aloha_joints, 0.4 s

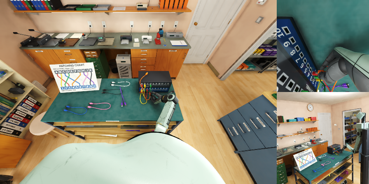R joints 0 18 82 48 -87 116, 653 210 922, 32 95 -7, -15 -2 -99, 0, tips 19 42 149, 22 69 151, 8 54 77, -14 51 68. Torso joints 703. Base. Head 30 52. Camera 95 38 1676, 53 31 -79, 50 -87 0
[-0.005, 0.306, 1.438, 0.835, -1.520, 2.023, 0.00, 0.019, 0.042, 0.149, 0.022, 0.069, 0.151, 0.008, 0.054, 0.077, -0.014, 0.051, 0.068, 0.703, 0.000, 0.000, 0.000, 0.523, 0.907]

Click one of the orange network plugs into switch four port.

[-0.014, 0.382, 1.329, 0.828, -1.556, 2.039, 0.00, 0.020, 0.053, 0.146, 0.024, 0.058, 0.148, 0.008, 0.054, 0.077, -0.014, 0.052, 0.067, 0.703, 0.000, 0.000, 0.000, 0.522, 0.907]
